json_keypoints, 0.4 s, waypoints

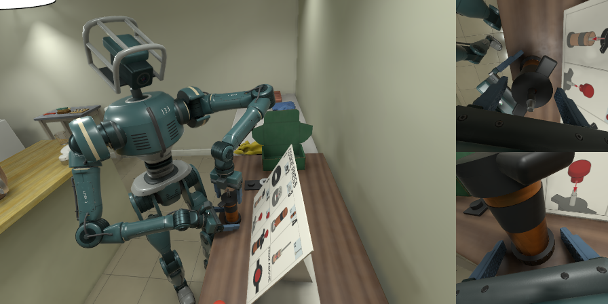R 373 121 17, 22 87 -43, 97 -25 0, 93. L 374 127 128, -1 -1 -100, 90 43 -2, 80. Base. Camera 919 -199 698, -73 47 -50, 60 79 -13
{"right": {"points": [345.8, 16.5, 68.8, 317.7, 135.4, 17.1, 427.3, 107.4, 16.8]}, "left": {"points": [375.9, 127.7, 247.9, 419.4, 148.7, 127.1, 329.0, 105.1, 128.7]}, "base": [0.0, 0.0, 0.000]}

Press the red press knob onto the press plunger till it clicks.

{"right": {"points": [350.4, -24.8, 105.4, 336.9, 86.2, 44.8, 417.5, 62.6, 41.9]}, "left": {"points": [372.7, 134.2, 314.3, 424.2, 155.5, 196.8, 337.0, 106.1, 192.4]}, "base": [-0.2, 0.0, 0.000]}
